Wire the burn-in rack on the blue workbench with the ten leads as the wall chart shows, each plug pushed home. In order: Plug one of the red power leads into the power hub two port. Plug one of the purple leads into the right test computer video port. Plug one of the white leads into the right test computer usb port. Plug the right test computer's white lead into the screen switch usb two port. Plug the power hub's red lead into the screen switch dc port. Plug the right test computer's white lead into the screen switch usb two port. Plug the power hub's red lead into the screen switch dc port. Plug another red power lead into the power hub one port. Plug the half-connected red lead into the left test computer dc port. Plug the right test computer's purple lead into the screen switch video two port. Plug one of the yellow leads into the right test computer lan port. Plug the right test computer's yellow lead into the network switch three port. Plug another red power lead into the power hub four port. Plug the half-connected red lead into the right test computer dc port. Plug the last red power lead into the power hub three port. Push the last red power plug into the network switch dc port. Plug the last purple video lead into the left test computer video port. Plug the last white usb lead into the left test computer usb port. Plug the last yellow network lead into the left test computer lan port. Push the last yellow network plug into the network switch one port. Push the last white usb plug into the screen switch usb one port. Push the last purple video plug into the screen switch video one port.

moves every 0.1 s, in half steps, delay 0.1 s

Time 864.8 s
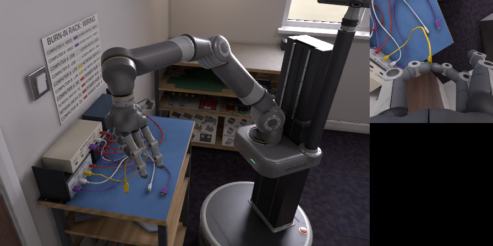C532 R463642428507599493571490431000t500488659i530594676m500508661r470595676e526583504

hold
R499504496500512500500
R499510491500526500500
R499514489500534500500
R499514489500536500500
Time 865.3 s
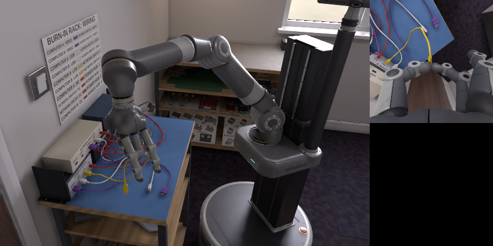C532 R463644427506599492558490419000t500488659i530594676m500508661r470595676e527583504

R499512489500536500500
R497514489498536499500
R497514491497536501500
R497514491499538502500
R500512487500538500500
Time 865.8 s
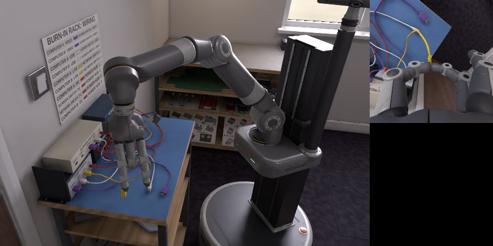C532 R462648424502599490526490404000t500488659i530594676m500508661r470595676e528582503

R498514487500536500500
R497514489500536500500
R499514491500534500500
R501524498499526502500
R507534504497518501500e501494517
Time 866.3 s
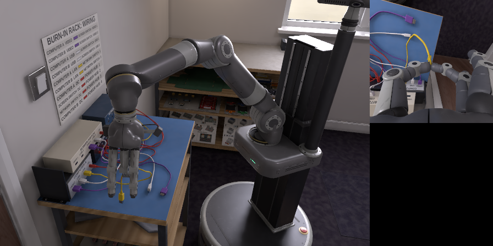C532 R462653421499600490494490401000t500488659i530594676m500508661r470595676e529582501

R508538513
R508538520500500500500
R515538526500492500500
R518536533500486500500
R516536539500482500500
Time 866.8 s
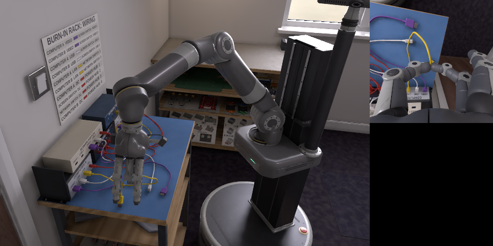C532 R465663427499599490496490401000t500488659i530594676m500508661r470595676e530579508

R516536539500480500500
R516536539500476500500
R516532539501472498500
R513528536501468498500
R509524530500466500500
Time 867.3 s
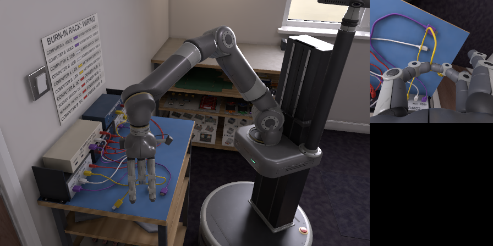C532 R470673438502599490521490403000t500488659i530594676m500508661r470595676e531578516

R508520526500466500500
R507518523500466500500
R505518523500466500500
R505516523501466498500
R505516523501466498500e489510520
